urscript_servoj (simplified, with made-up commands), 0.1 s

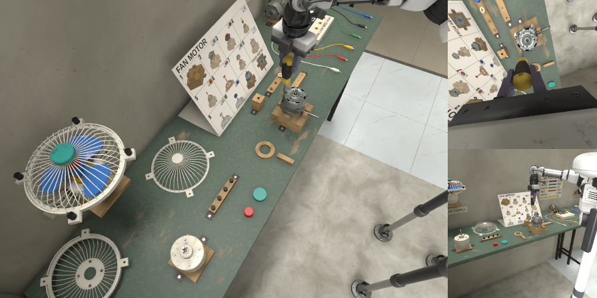R joints 50 112 -85 87 -68 95 139, 779 -29 275, 1 0 -100, -98 17 -1, 31. Torso joints 631. Base. Camera 562 596 913, 31 -39 -87, -84 -53 -6
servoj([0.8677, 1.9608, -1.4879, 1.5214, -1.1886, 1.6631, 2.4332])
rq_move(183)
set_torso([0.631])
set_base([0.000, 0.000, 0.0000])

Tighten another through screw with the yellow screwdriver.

servoj([0.8621, 1.9453, -1.4675, 1.5197, -1.2083, 1.6892, 2.2017])
rq_move(205)
set_base([0.000, 0.000, 0.0002])
